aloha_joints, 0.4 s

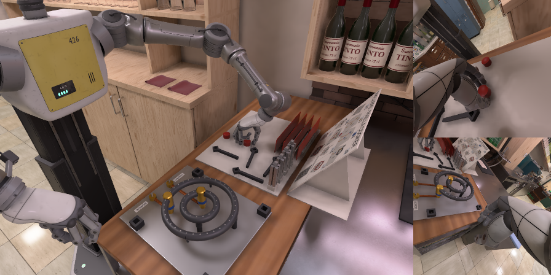R joints 41 97 -63 141 51 -37 43, 487 -322 221, 0 0 -100, 85 53 0, 32, tips 15 27 134, 26 76 135, 7 75 135, -11 43 71. L joints 66 53 -90 68 119 -88 -140, 574 392 25, 0 0 -100, 94 34 0, 38, tips 14 -24 134, 26 -78 136, 7 -78 136, -11 -43 71. Torso joints 864. Base. Camera 895 -445 676, -43 69 -58, 86 50 -5
[1.155, 0.920, -1.570, 1.181, 2.081, -1.539, -2.441, 0.37, 0.014, -0.024, 0.134, 0.026, -0.078, 0.136, 0.007, -0.078, 0.136, -0.011, -0.043, 0.071, 0.716, 1.700, -1.098, 2.463, 0.885, -0.640, 0.753, 0.31, 0.015, 0.027, 0.134, 0.026, 0.076, 0.135, 0.007, 0.075, 0.135, -0.011, 0.043, 0.071, 0.864, 0.000, 0.000, 0.000]

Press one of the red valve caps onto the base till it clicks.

[1.155, 0.920, -1.570, 1.182, 2.081, -1.538, -2.441, 0.26, 0.015, -0.030, 0.134, 0.026, -0.072, 0.136, 0.007, -0.073, 0.136, -0.011, -0.044, 0.071, 0.717, 1.700, -1.098, 2.462, 0.886, -0.640, 0.753, 0.32, 0.014, 0.026, 0.134, 0.026, 0.076, 0.136, 0.007, 0.076, 0.136, -0.011, 0.044, 0.071, 0.864, 0.000, 0.000, 0.000]
